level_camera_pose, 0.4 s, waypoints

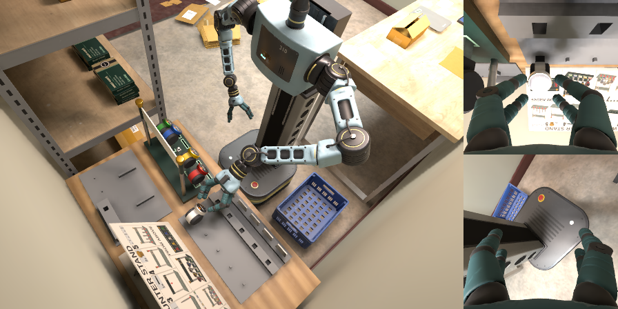R 169 1318 1067, 34 79 -51, -89 45 11, 112, tips 19 -66 131, 19 66 131, -19 66 131, -19 -66 131. L 5 940 386, -62 59 -52, 63 -1 -77, 41, tips 18 28 131, 19 -28 131, -19 -28 131, -19 28 131. Base. Camera 1880, 8 85 52, 100 -9 0
R542829517534579449411545511112t500500500i500500500m500500500r500500500 L501735346438559448563499423041t500500500i500500500m500500500r500500500 B500500500

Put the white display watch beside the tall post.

R542829517533579449411545511112 L497739343438559449563500423041m500499500r500501500
